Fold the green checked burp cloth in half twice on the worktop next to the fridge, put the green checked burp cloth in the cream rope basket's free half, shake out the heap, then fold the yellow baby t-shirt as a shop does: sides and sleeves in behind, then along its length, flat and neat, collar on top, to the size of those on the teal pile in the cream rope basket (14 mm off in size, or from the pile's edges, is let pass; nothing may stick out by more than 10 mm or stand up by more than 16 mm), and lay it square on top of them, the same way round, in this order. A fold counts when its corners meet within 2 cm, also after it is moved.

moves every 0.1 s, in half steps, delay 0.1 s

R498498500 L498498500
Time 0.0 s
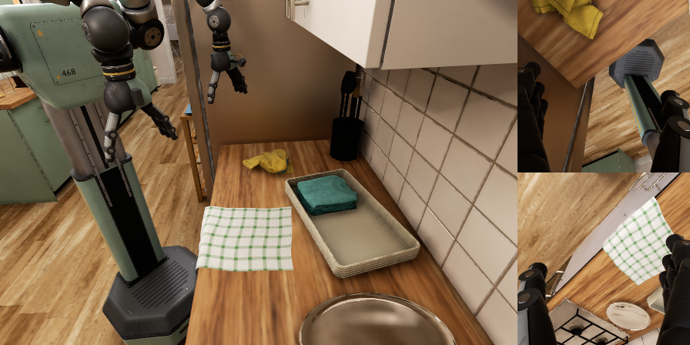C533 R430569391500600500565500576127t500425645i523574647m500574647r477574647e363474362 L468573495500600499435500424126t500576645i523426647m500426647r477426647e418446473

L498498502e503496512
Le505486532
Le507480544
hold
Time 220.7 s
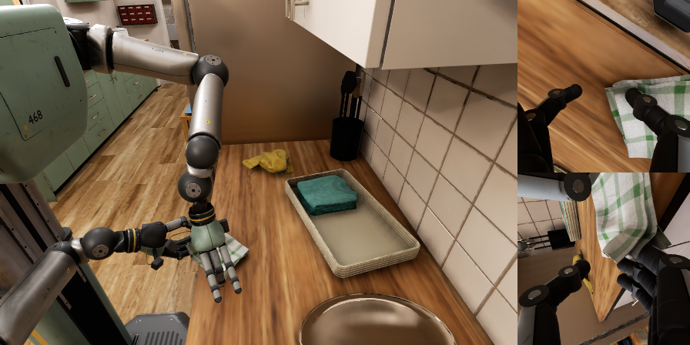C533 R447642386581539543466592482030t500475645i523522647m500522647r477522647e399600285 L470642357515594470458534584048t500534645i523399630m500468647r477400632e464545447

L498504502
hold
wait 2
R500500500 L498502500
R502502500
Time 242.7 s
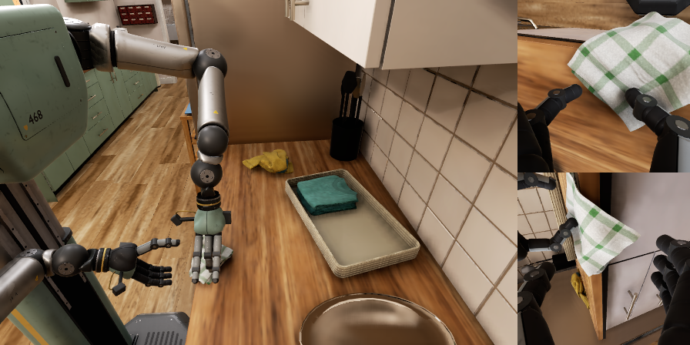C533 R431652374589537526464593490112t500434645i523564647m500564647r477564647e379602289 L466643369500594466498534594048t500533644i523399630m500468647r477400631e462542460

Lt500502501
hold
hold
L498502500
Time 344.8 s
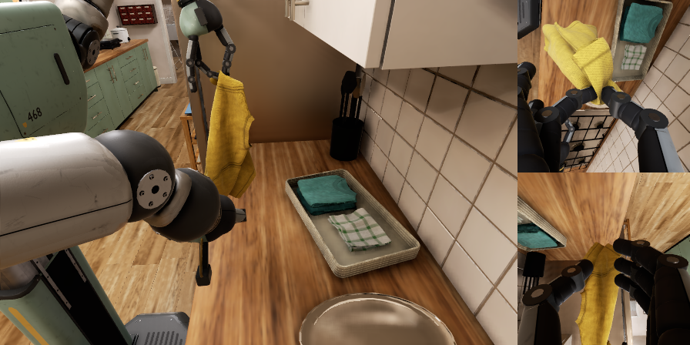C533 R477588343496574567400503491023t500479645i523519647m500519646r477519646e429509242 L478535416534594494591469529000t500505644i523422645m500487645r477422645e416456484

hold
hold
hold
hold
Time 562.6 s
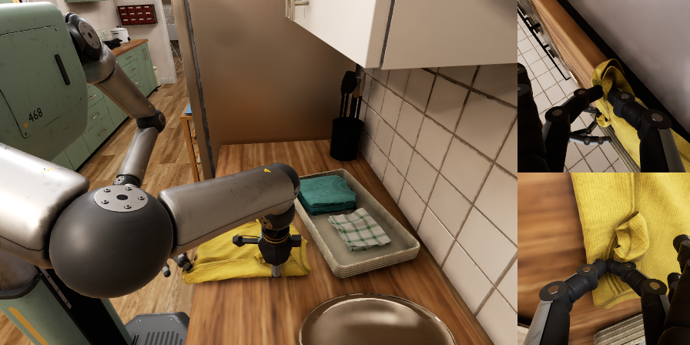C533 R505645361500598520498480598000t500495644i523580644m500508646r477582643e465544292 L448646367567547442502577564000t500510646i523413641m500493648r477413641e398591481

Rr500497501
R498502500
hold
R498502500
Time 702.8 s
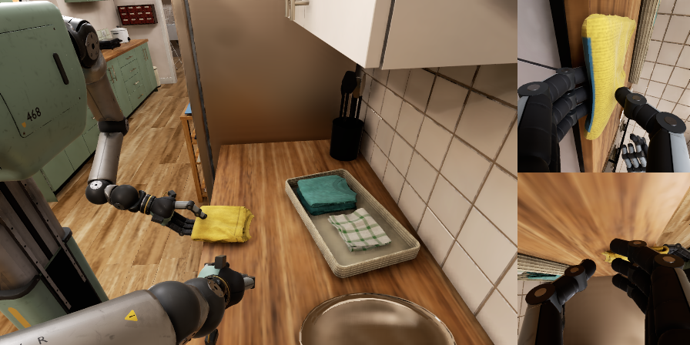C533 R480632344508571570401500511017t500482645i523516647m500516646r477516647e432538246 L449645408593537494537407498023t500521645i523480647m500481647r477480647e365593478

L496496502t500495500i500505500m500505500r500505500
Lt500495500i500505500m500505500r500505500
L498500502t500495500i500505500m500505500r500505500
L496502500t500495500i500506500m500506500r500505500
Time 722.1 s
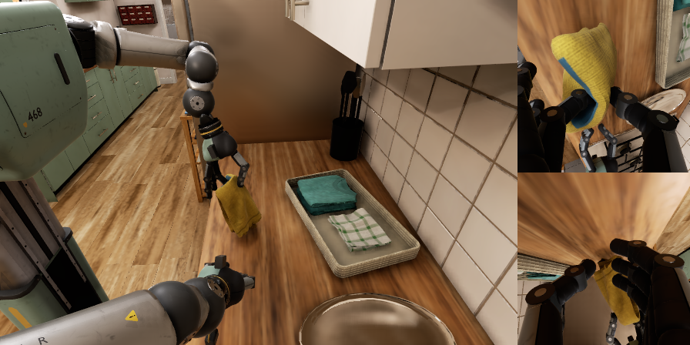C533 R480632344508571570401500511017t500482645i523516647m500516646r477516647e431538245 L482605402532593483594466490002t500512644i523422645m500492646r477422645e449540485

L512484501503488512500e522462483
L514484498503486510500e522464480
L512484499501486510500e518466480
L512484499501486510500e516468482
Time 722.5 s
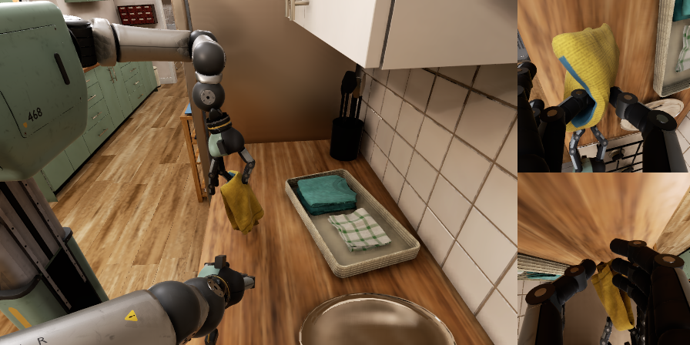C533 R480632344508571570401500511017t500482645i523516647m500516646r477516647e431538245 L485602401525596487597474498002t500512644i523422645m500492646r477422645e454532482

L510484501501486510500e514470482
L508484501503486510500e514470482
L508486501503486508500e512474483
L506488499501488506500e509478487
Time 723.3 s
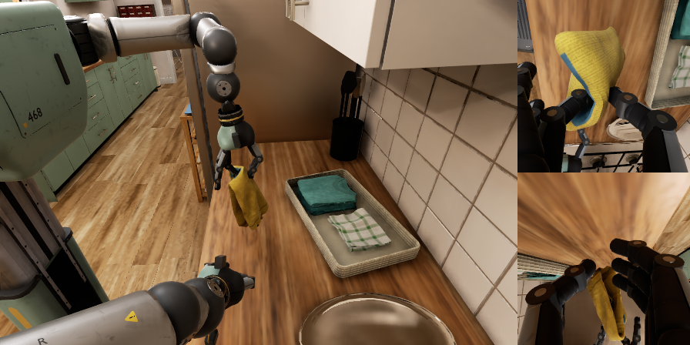C533 R480632343508571570401500511017t500482645i523516647m500516646r477516647e431538245 L489598401516598492598485514002t500512644i523422645m500492646r477422645e458520476

Le502500500
hold
hold
hold
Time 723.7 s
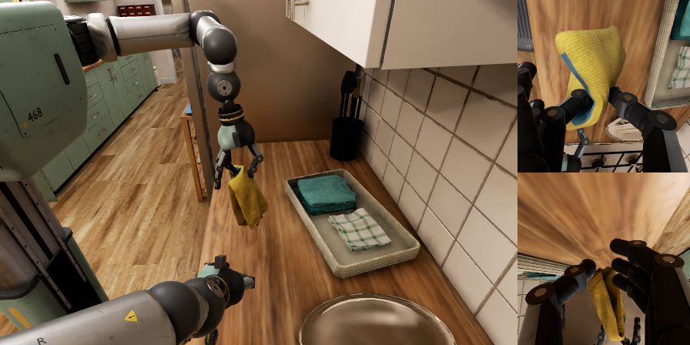C533 R480632343508571570401500511017t500482645i523516647m500516646r477516647e431538245 L489597401516598492598485515002t500512644i523422645m500492646r477422645e458519475

hold
hold
L496498502
hold
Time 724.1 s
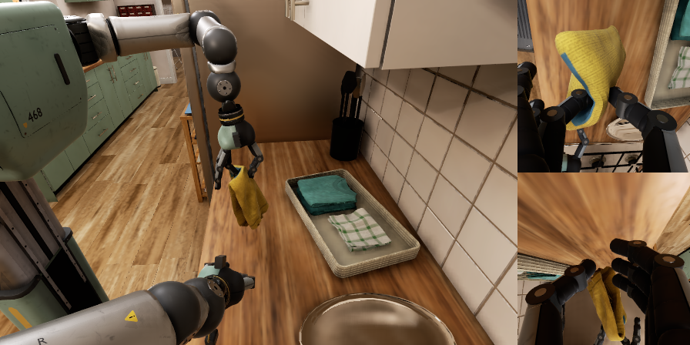C533 R480632343508571570401500511017t500482645i523516647m500516646r477516647e431538245 L489597401516598492598485515002t500512644i523422645m500492646r477422645e458519475

hold
hold
hold
hold
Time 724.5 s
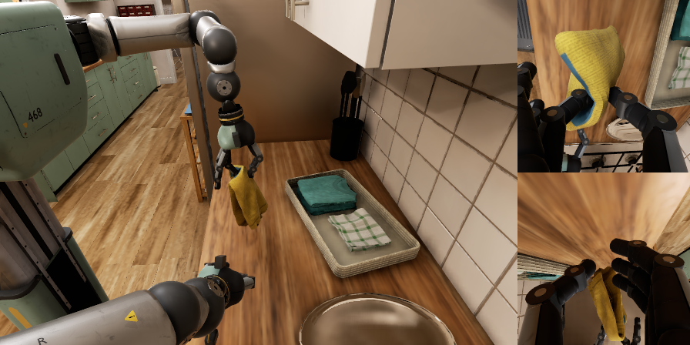C533 R480632344508571570401500511017t500482645i523516647m500516646r477516647e431538245 L489597401516598492598485515002t500512644i523422645m500492646r477422645e458519476

hold
hold
hold
hold
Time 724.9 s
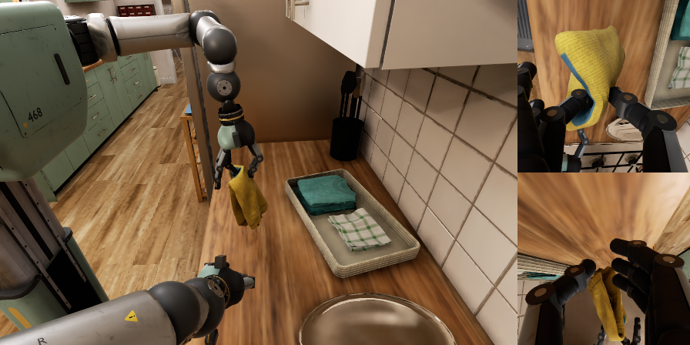C533 R480632343508571570401500511017t500482645i523516647m500516646r477516647e431538245 L489597401516598492598485515002t500512644i523422645m500492646r477422645e458519476

hold
hold
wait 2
R500498502t500497500i500503500m500503500r500503500 L496498502500498500500e502494500
R500496502t500493500i500507500m500507500r500507500 L496498502500494502500e502484500
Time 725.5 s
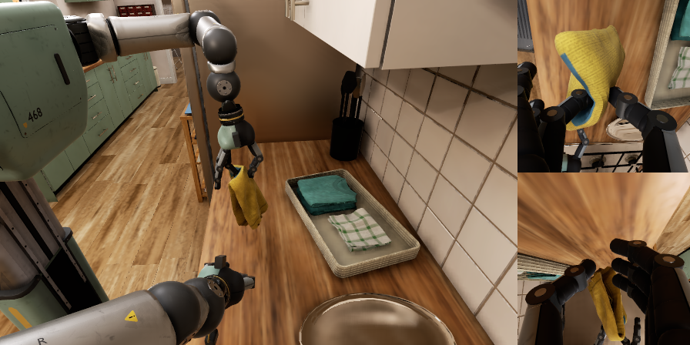C533 R480632343508571570401500511017t500482645i523516647m500516646r477516647e431538245 L489597401516598492598485515002t500512644i523422645m500492646r477422645e458519476

R502494500t500490500i500510500m500510500r500510500 L496498504498490502500e500484498
R504492500t500489500i500512500m500511500r500511500 L498498504498484500500e500488500
R508490499t500488500i500512500m500512500r500512500 L498496504498480500500e500478500
R508492501t500488500i500512500m500512500r500512500 L497498506498476502500e500470498
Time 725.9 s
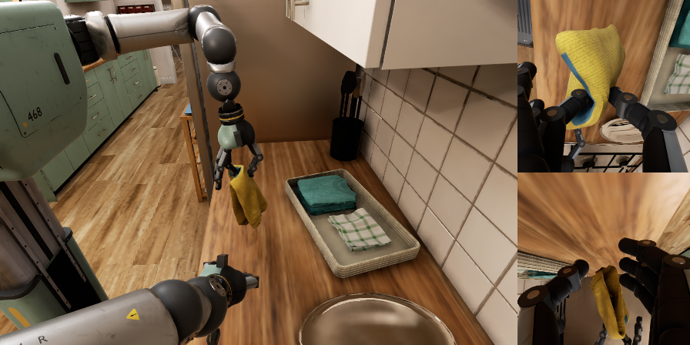C533 R481631343508571570401500511037t500472645i523527647m500527646r477527647e432537245 L489597402516598493596486524002t500512644i523422645m500492646r477422645e458516476

R508490501t500487500i500512500m500512500r500512500 L497496506496474502500e498472500
R508488501t500487500i500512500m500512500r500512500 L499496506496472502500e499472494
R510488501t500487500i500512500m500512500r500512500 L499496506496472502500e499472494
R510490501t500487500i500512500m500512500r500512500 L499498506496470502500e499470492
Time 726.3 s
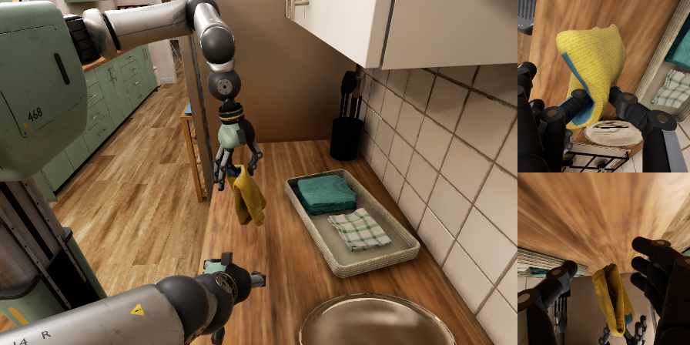C533 R484629343508571570401500511064t500459645i523540647m500541647r477540647e432537246 L489597403515599493589489543002t500512644i523422645m500492646r477422645e458509475

R510490501t500487500i500512500m500512500r500512500 L497496506496470502500e498472496
R508490501t500487500i500512500m500512500r500512500 L497496508496472500500e497478494
R508490501t500487500i500512500m500512500r500512500 L499496508498472500500e500488496
R510490501t500487500i500512500m500512500r500512500 L499498506498472502500e502500498
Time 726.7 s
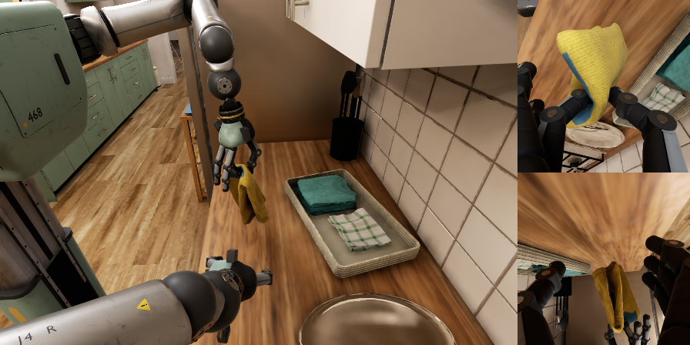C533 R486627343508571570401500511093t500445646i523555647m500555647r477555647e433536246 L489597404516599494578491562002t500512644i523422645m500493646r477422645e457503474

R510492501t500486500i500512500m500512500r500512500 L499498506496472502500
R510492501t500488500i500511500m500511500r500511500 L499498508496472502500
R508494503i500509500m500510500r500509500 L497496508496472502500
R508494503t500494500i500506500r500506500 L497496506496472502500
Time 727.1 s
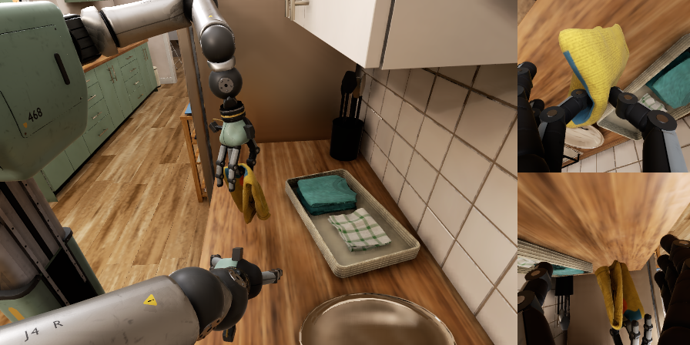C533 R489626343508571570401500511123t500430646i523570647m500570647r477570647e434535247 L489596405515599495563494577002t500512644i523422645m500493646r477422645e457503475

R510494501500502500500t500495499 L499498506496470500500
R510494501 L499498506498470500500e500488498
R508496501500502500500 L499496506498472502500e499474492
R508496501 L499496506496472502500
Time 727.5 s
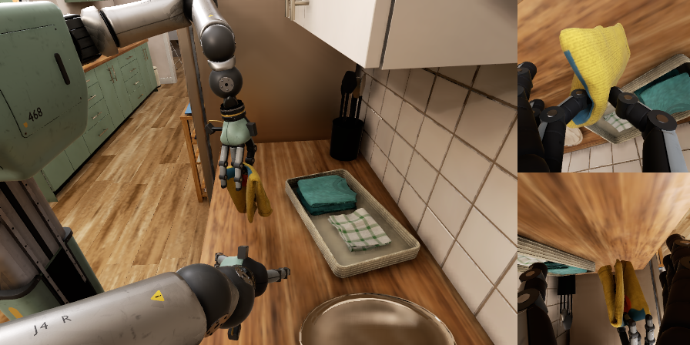C533 R491625343509571570401500512127t500425645i523574647m500574647r477574647e435535247 L489596406515599496545497589002t500512644i523422645m500493646r477422645e457503475

R508496501500502500500 L499496508496472502500
R510496503 L499498508496472502500
R511496505500502500500 L499498508496472502500
R508496503 L499498508498472502500
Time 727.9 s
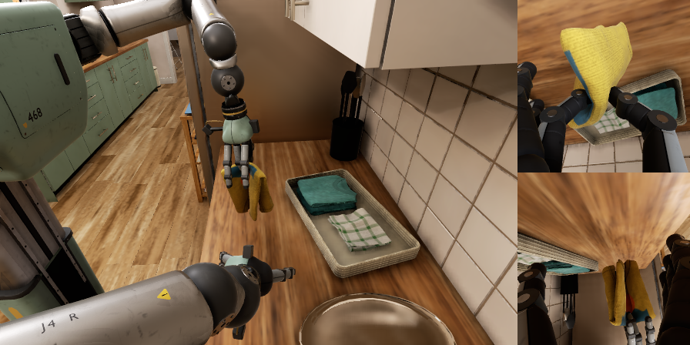C533 R494624343509571570401500514127t500424645i523574647m500574647r477574647e436535248 L489596407514599496525501597002t500512644i523422645m500493646r477422645e456502476

R508496503500502500500 L499496506498472500500
R508496503 L499496506496472500500e498498502
R508496503500502498500 L499496508494474499500
R510494503500504498500 L499496508494476497500
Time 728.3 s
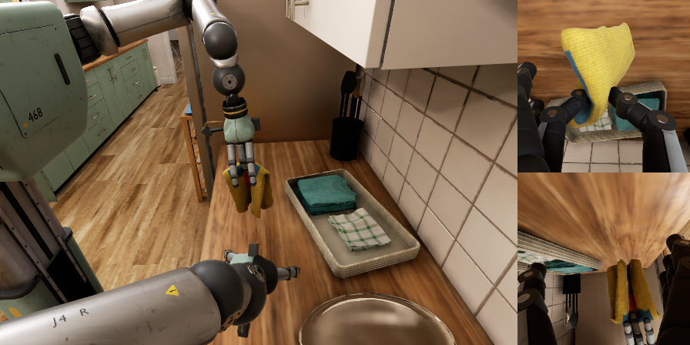C533 R496624344510571570401499515127t500424645i523574647m500574647r477574647e437536249 L490595409514599496504503600002t500512644i523422645m500493646r477422645e456502476

R508496503 L499498508496476496500
R508496503 L499498508496476496500
R510496503500502500500 L499498506494476497500
R511496505 L501496506494476497500
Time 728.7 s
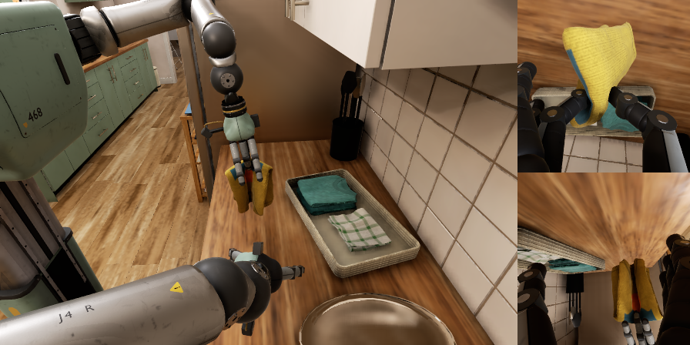C533 R499623344512571570401500517127t500424645i523574647m500574647r477574647e438536250 L490595410517598495486508599002t500512644i523422645m500493646r477422645e455503479

R509496505500502500500 L501496508496476496500
R508496503 L501498508496476496500
R508496503500502500500 L501498508496476496500
R508496503e515494510 L501498508494476497500
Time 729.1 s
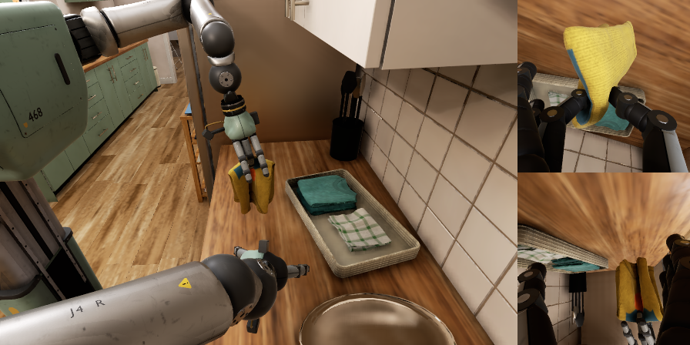C533 R502623344513570570402500518127t500424645i523574647m500574647r477574647e439536251 L491595412520598494468512594002t500512644i523422645m500493646r477422645e454504481

R507498505498502500500e511496509 L501498508494478497500
R509496505e507500507 L503496510495476494500
R509496505500502500500e507502507 L503496510495476494500
R509496505e507502507 L503496508496476496500
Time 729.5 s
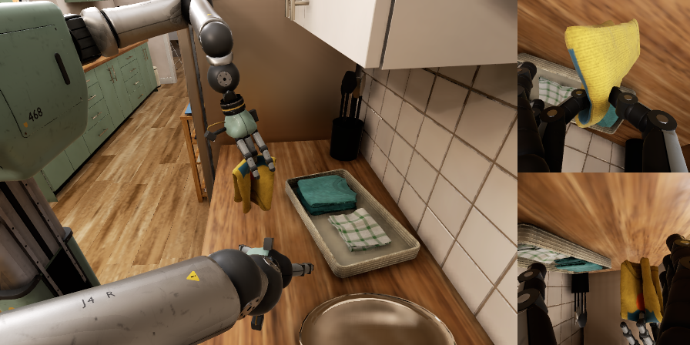C533 R504623345513571569402500519127t500424645i523574647m500574647r477574647e441535252 L492595413524597494452517586002t500512644i523422645m500493646r477422645e452505483

R509498505500502500500e507500507 L503498508494476497500
R509498505500504500500 L505498508494476497500
R509496505 L505498508496476496500
R509496505 L503496508496476496500
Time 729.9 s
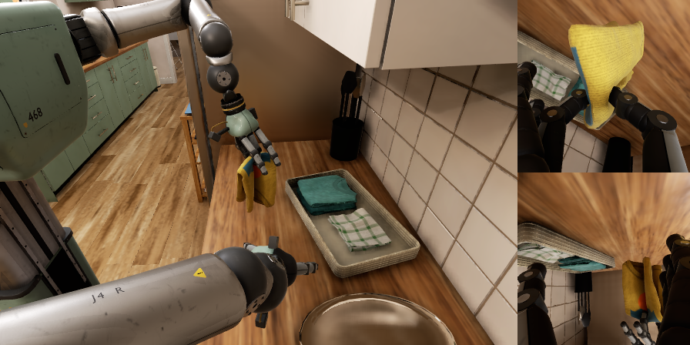C533 R506622346515571569402499521127t500424645i523574647m500574647r477574647e442535253 L494594415528596495438522575002t500512644i523422645m500493646r477422645e451506485

R509496505500502500500 L503496508496476496500
R509496505 L503498508496476496500e500496500
R509496505500502498500 L505498508494476497500e500486496
R509498505500502498500 L505496508494478497500e498478496
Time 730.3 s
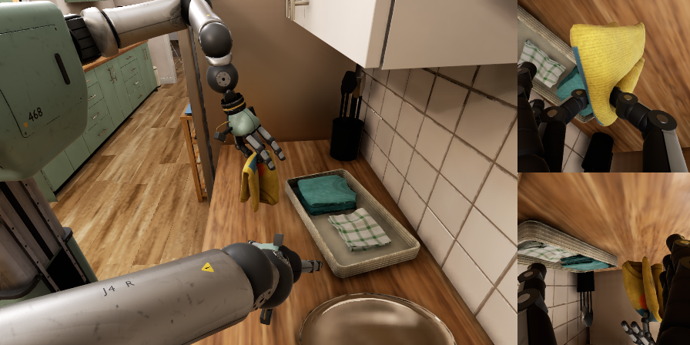C533 R509622347515571569403500522127t500424645i523574647m500574647r477574647e444536254 L495594416531595497426526562002t500512644i523422645m500493646r477422645e451506485

R507498505500502500500 L505496510496478496500e500486496
R507496507500502500500 L505498510496476496500e502498498
R509496507500502500500 L507498507494476497500e502504498
R509498507500502500500 L507498509494476497500
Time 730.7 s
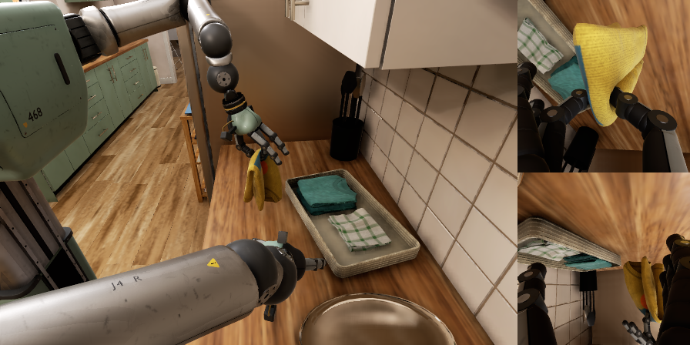C533 R511622348517571569403500524127t500424645i523574647m500574647r477574647e445536255 L497594418533594498417530547002t500512644i523422645m500493646r477422645e451503485

R509498507500502500500 L507496509496476496500
R509496505 L507496509496476496500
R507498505500502500500 L505496508496476496500
R509498507 L507496507496476496500
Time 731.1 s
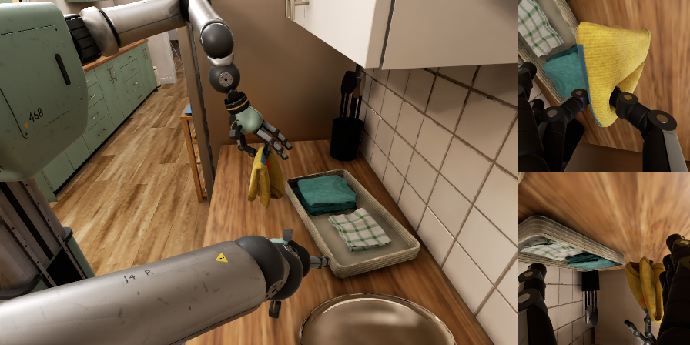C533 R514622349517571569403500525127t500424645i523574647m500574647r477574647e446536257 L499594420536593501411534530002t500512644i523422645m500493646r477422645e451504485

R509498507500502500500 L507496507493476495500
R509496507 L507498509494476497500
R507498507500502500500 L507498511496476496500
R507498507500504498500 L509498509496476496500
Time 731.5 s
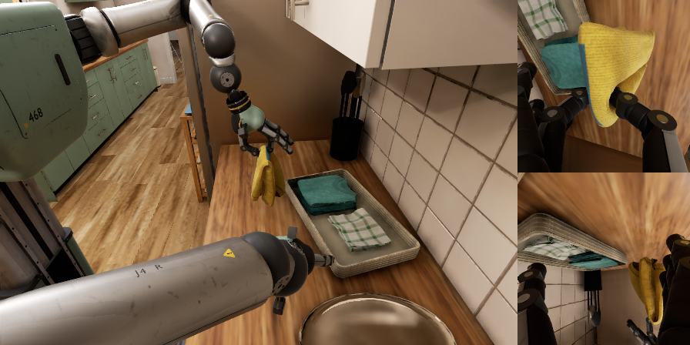C533 R516621351518571569403499526127t500424645i523574647m500574647r477574647e448537258 L501593422538593503408537512002t500512644i523422645m500493646r477422645e451504485

R507498507 L507498507496476496500
R507496507500502500500 L507496507496476496500e505498493
R509498507 L507496507496478496500e504506498
R507498507 L507498507496480496500e506546501
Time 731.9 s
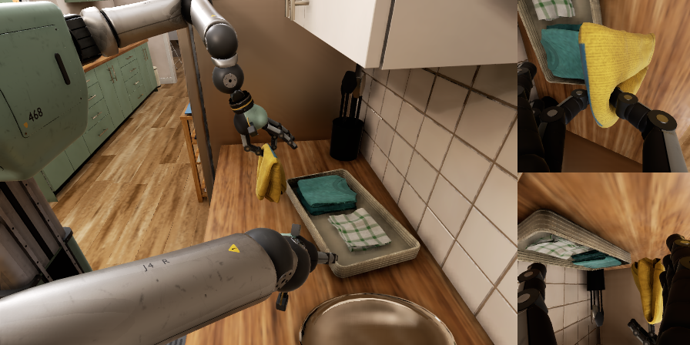C533 R518621352520571568404500528127t500424645i523574647m500574647r477574647e449537260 L504593423539592507408540494002t500512644i523422645m500493646r477422645e452505484

R505498506500502500500 L505500506496486498500e505566506
R505496506 L505498508496490498500e501554506
R500498504 L503498506e500530502
R500498502 L500498504500498498500e502516500
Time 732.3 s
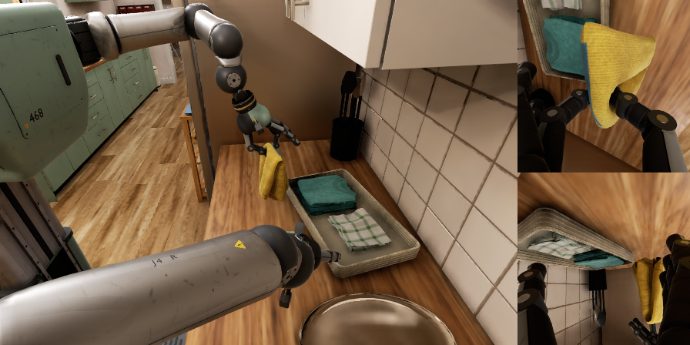C533 R520621353520571568404500529127t500424645i523574647m500574647r477574647e450537261 L505593425539592508410540483002t500512644i523422645m500493646r477422645e452514485

L498498502500498500500e500506500
hold
hold
hold
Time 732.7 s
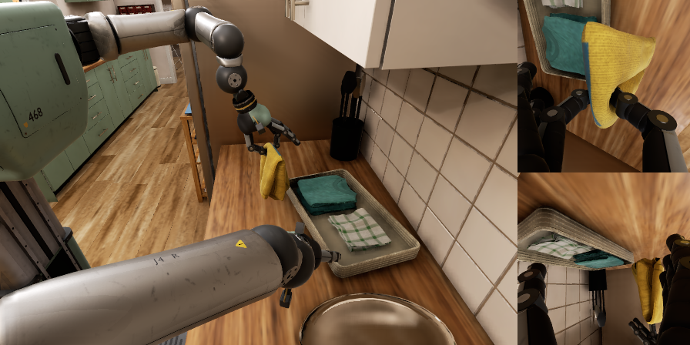C533 R520622353520571568404500529127t500424645i523574647m500574647r477574647e450537262 L505593425539592508410540482002t500512644i523422645m500493646r477422645e452516485

hold
L498498500
R496496502
hold
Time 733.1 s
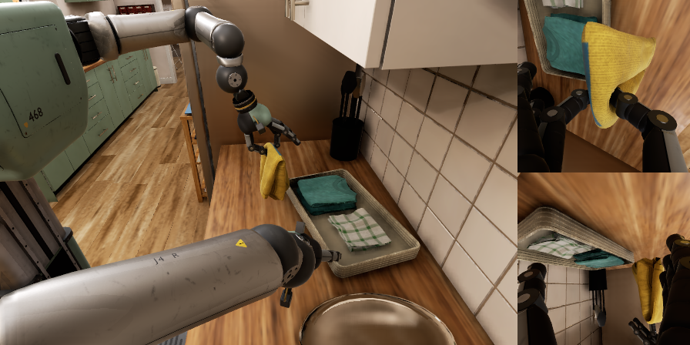C533 R520621353520571568404500529127t500424645i523574647m500574647r477574647e450537261 L506593425539592508410540482002t500512644i523422645m500493646r477422645e452516485

hold
hold
hold
hold
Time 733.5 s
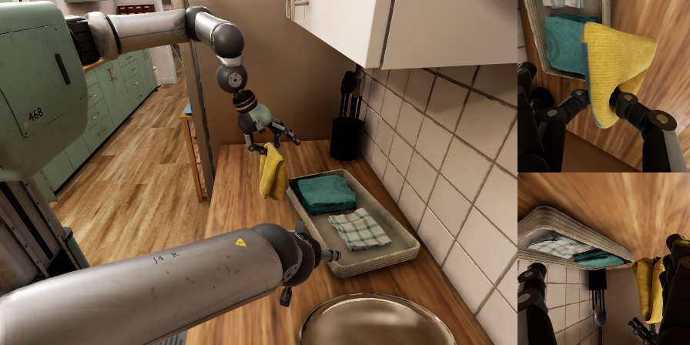C533 R520621354520571568404500529127t500424645i523574647m500574647r477574647e450537261 L506593425539592508410540482002t500512644i523422645m500493646r477422645e452516485

hold
hold
hold
hold
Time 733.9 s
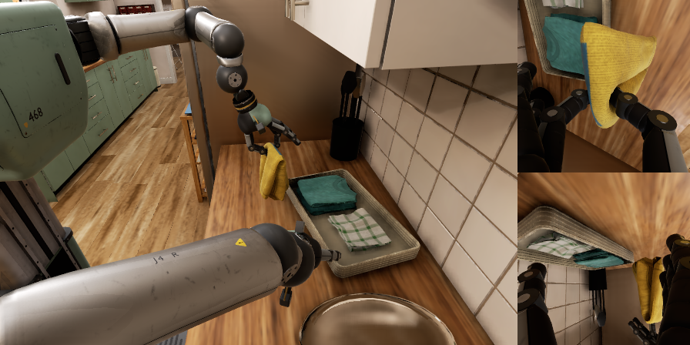C533 R520621354520571568404500529127t500424645i523574647m500574647r477574647e450537261 L506593425539592508410540482002t500512644i523422645m500493646r477422645e452516485

hold
hold
hold
hold
L500498500500500498500
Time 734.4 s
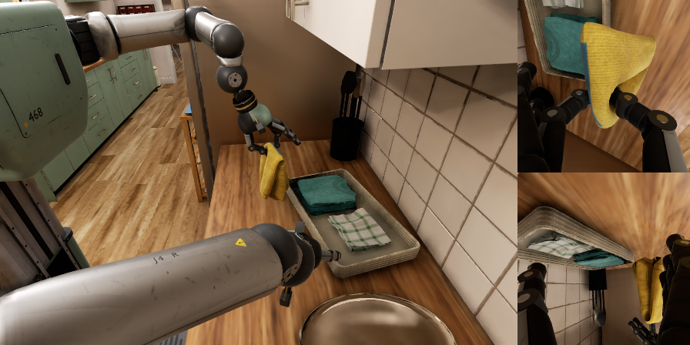C533 R520621354520571568404500529127t500424645i523574647m500574647r477574647e450537261 L506593425539592508410540482002t500512644i523422645m500493646r477422645e452516485

L502496500
L504494502500500498500
L506494503502498496500
L513492505501498494500e504494496
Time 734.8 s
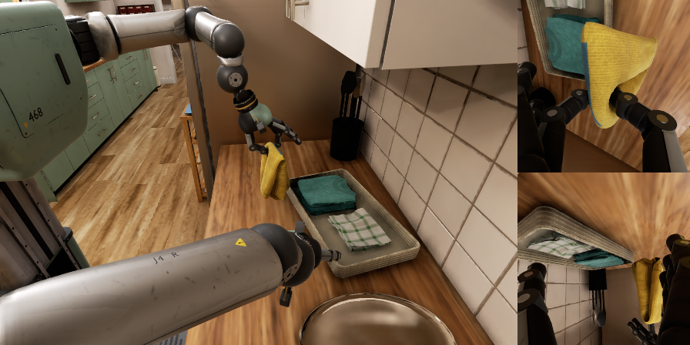C533 R520621354520571568404500529127t500424645i523574647m500574647r477574647e450537261 L507592425540591508411541483002t500512644i523422645m500493646r477422645e452516485

L517492504501500494500e502486496
L519492506501500494500
L521492508499500494500
L523490508499500494500
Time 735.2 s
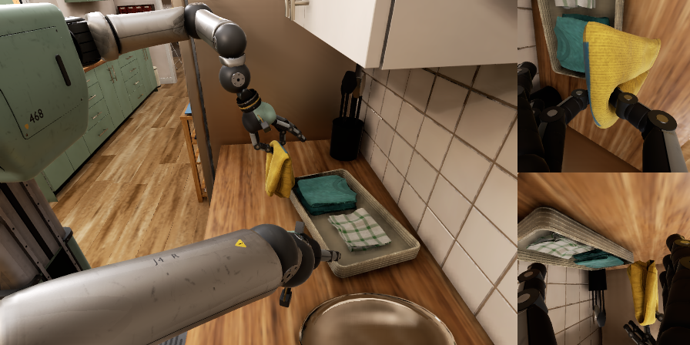C533 R520622354520571568404499529127t500424645i523574647m500574647r477574647e450538261 L510592426544589510412545482002t500512644i523422645m500493646r477422645e452514485

L521494508501500494500
L523494506501500492500
L523496506501500492500
L523496508501500494500
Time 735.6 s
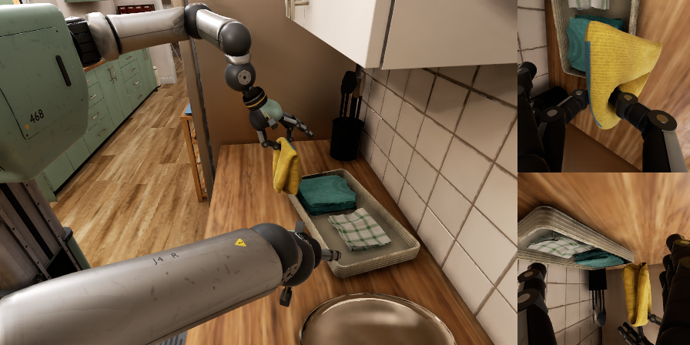C533 R520621354520571568404500529127t500424645i523574647m500574647r477574647e450538261 L516590428548587510415549483002t500512644i523422645m500493646r477422645e452514485

L523496508501500494500
L523498506
L525500507500500496500
L525498505500502496500
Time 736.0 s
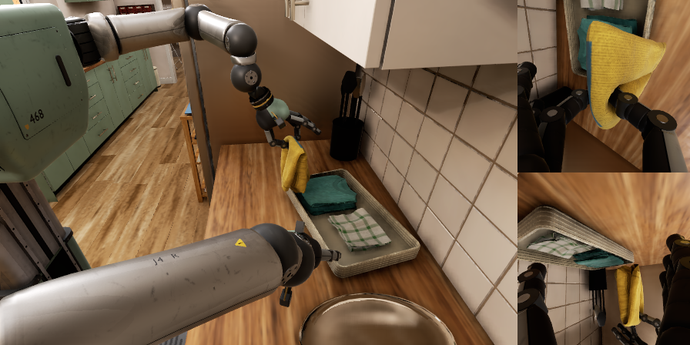C533 R520621354520571568404500529127t500424645i523574647m500574647r477574647e450538261 L522590429552585511417553483002t500512644i523422645m500493646r477422645e452515485

L525498507m500511495
L525498505502500496500
L525500505e509498489
L525500505500500496500
